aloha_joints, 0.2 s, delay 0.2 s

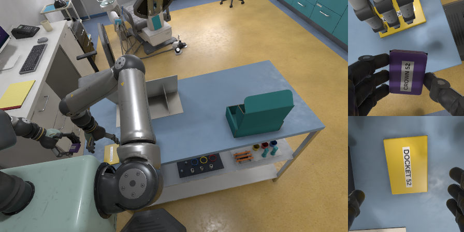R joints 108 4 -112 107 -65 11 99, 422 35 107, 0 0 -100, -5 100 0, 109, tips 0 -64 145, 23 62 147, 0 62 147, -23 62 147. L joints 108 64 -114 128 -57 11 135, 419 187 137, 1 -41 -91, -94 31 -15, 41, tips 0 30 145, 23 -28 146, 0 -28 147, -23 -28 147. Torso joints 778. Base. Camera -97 -362 893, 62 3 -78, -12 -98 -13
[1.884, 1.120, -1.987, 2.241, -0.996, 0.200, 2.360, 0.32, 0.000, 0.030, 0.145, 0.023, -0.028, 0.146, 0.000, -0.028, 0.147, -0.023, -0.028, 0.147, 1.878, 0.072, -1.950, 1.871, -1.140, 0.189, 1.729, 0.86, 0.000, -0.064, 0.145, 0.023, 0.062, 0.147, 0.000, 0.062, 0.147, -0.023, 0.062, 0.147, 0.778, 0.000, 0.000, 0.000]

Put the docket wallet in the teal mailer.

[1.884, 1.121, -1.987, 2.243, -0.997, 0.200, 2.361, 0.21, 0.000, 0.021, 0.142, 0.023, -0.022, 0.145, 0.000, -0.023, 0.146, -0.023, -0.023, 0.146, 1.824, 0.045, -2.001, 1.852, -1.096, 0.125, 1.722, 0.87, 0.000, -0.064, 0.145, 0.023, 0.063, 0.147, 0.000, 0.062, 0.147, -0.023, 0.063, 0.147, 0.777, 0.000, 0.000, 0.000]
